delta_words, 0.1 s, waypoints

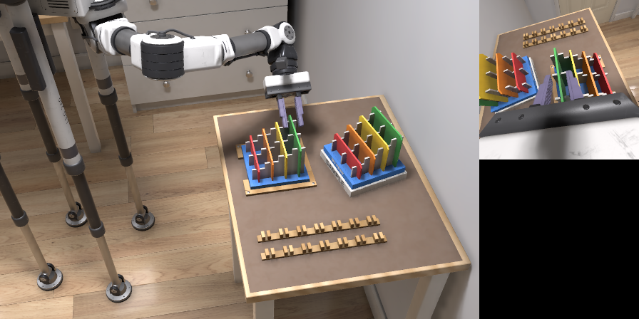R 101 956 1050, 12 60 -79, -99 0 -15, 28. Base. Camera 1881, -2 72 70, 100 3 0

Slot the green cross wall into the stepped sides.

R up 40 away 10 tipleft 1 open 22 B500500500
